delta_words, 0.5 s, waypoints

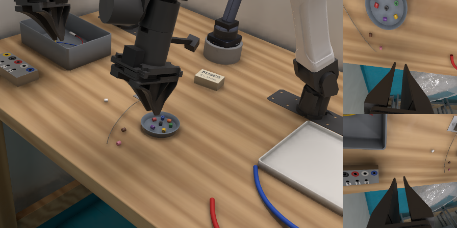R -209 442 934, 9 95 -31, 91 -21 -36, 15. L 8 457 697, -16 96 -22, 72 -4 -69, 17. Camera 556, 5 56 83, 100 -9 0

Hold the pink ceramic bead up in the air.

R right 71 down 26 near 67 tipnear 7 ccw 7 tipright 1 L left 54 down 38 away 12 tipnear 6 tipleft 5
